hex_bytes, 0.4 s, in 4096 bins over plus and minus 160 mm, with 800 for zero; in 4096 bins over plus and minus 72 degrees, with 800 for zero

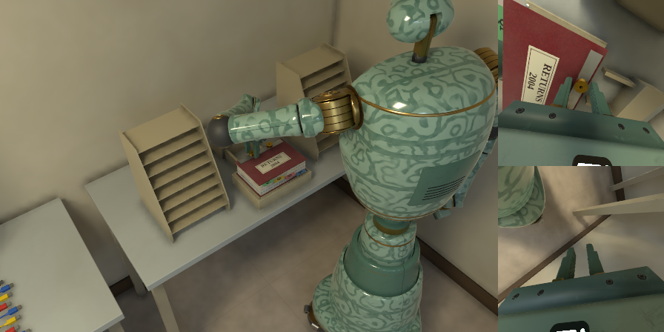R 636 1450 1233, -19 85 49, -30 -52 80, 22. L -57 1125 1266, 0 100 -1, -73 1 69, 34. Base. Camera 2041, -4 69 73, 100 6 0

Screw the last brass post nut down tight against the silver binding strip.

800800800800800800CD27FD7FC8047FB7F972DB18800800800
